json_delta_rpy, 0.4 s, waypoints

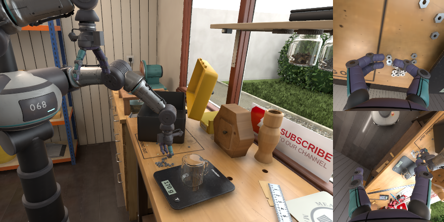R 325 23 357, 0 0 -100, 0 100 0, 83, tips 0 -50 96, 8 49 97, -8 49 97. L 427 253 13, 0 0 -100, 80 -59 0, 13, tips 0 13 84, 8 -11 84, -8 -11 85. Camera 722 -346 462, -42 83 -37, 89 46 3

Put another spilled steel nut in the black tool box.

{"right": {"position": {"x": 0.0, "y": 0.1, "z": 0.0}}, "left": {"position": {"x": 0.5, "y": 0.2, "z": -14.4}, "rotation": {"roll": 0.0, "pitch": 0.0, "yaw": 1.5}, "thumb": {"thumb_x": 0.0, "thumb_y": 0.1, "thumb_z": -0.5}, "index": {"index_x": 0.0, "index_y": -0.3, "index_z": -0.4}, "middle": {"middle_x": 0.0, "middle_y": -0.1, "middle_z": -0.1}}}
